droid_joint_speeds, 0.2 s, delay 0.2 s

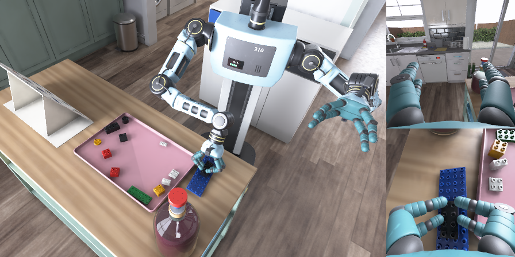R joints 53 19 -75 100 -158 91 -11, 516 -30 817, 55 -8 -83, -12 -99 1, 10, tips 19 -13 107, 19 13 107, -19 18 108, -19 -20 109. L joints 13 63 18 132 -121 49 -71, 529 292 1214, 95 -30 -7, -30 -95 -6, 112, tips 19 66 131, 19 -66 131, -19 -66 131, -19 66 131. Torso joints 652. Base. Camera 1054 50 1660, -65 -17 -74, -32 94 6

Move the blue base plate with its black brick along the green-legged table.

[0.10, -0.07, -0.18, -0.14, 0.07, -0.11, 0.12, 0.91, 0.000, 0.000, 0.000, 0.000, 0.000, 0.000, 0.000, 0.000, 0.000, 0.000, 0.000, 0.000, -0.02, -0.01, 0.01, 0.01, -0.01, 0.00, -0.01, 0.00, 0.000, 0.000, 0.000, 0.000, 0.000, 0.000, 0.000, 0.000, 0.000, 0.000, 0.000, 0.000, 0.004, 0.000, 0.000, 0.00]
